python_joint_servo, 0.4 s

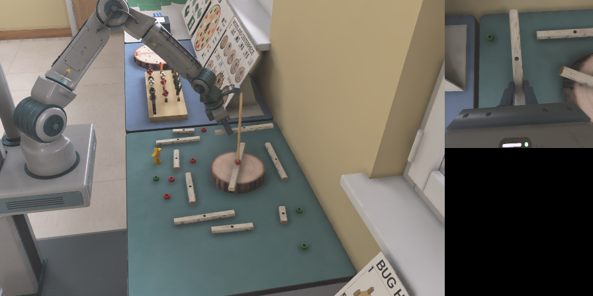R joints -46 48 -43 103 63 26 141, 648 139 53, 41 2 -91, 7 -100 1, 20. Torso joints 409. Camera 384 -1112 910, 15 79 -59, 98 -18 2
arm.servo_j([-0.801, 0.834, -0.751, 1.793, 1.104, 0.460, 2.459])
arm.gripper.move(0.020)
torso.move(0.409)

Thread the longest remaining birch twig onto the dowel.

arm.servo_j([-0.696, 0.584, -0.727, 1.892, 1.006, 0.550, 2.123])
arm.gripper.move(0.010)
